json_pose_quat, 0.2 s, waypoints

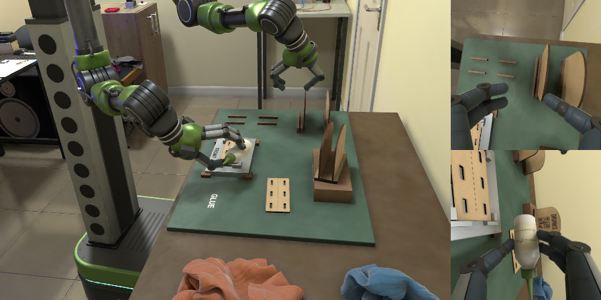R 534 -399 97, 86 36 -36, 38 3 93, 32, tips 0 -24 145, 12 25 146, -12 25 146. L 638 -95 143, -14 32 -94, 99 11 -11, 51, tips 0 35 131, 12 -33 132, -12 -33 132. Base. Camera 737 -1186 561, -24 84 -49, 97 25 -5
{"right": {"position": [0.534, -0.399, 0.097], "rotation": [0.283, 0.497, 0.658, 0.489], "gripper": 0.032, "thumb": [0.000, -0.024, 0.145], "index": [0.012, 0.025, 0.146], "middle": [-0.012, 0.025, 0.146]}, "left": {"position": [0.638, -0.095, 0.143], "rotation": [0.161, -0.663, -0.728, -0.074], "gripper": 0.051, "thumb": [0.000, 0.035, 0.131], "index": [0.012, -0.033, 0.132], "middle": [-0.012, -0.033, 0.132]}, "base": [0.000, 0.000, 0.000]}

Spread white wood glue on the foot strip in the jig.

{"right": {"position": [0.535, -0.335, 0.104], "rotation": [0.137, 0.654, 0.414, 0.619], "gripper": 0.018, "thumb": [0.000, -0.016, 0.143], "index": [0.012, 0.019, 0.145], "middle": [-0.012, 0.018, 0.144]}, "left": {"position": [0.668, -0.055, 0.152], "rotation": [0.191, -0.657, -0.723, -0.094], "thumb": [0.000, 0.035, 0.132], "index": [0.012, -0.032, 0.132], "middle": [-0.012, -0.034, 0.132]}, "base": [0.000, 0.001, 0.000]}
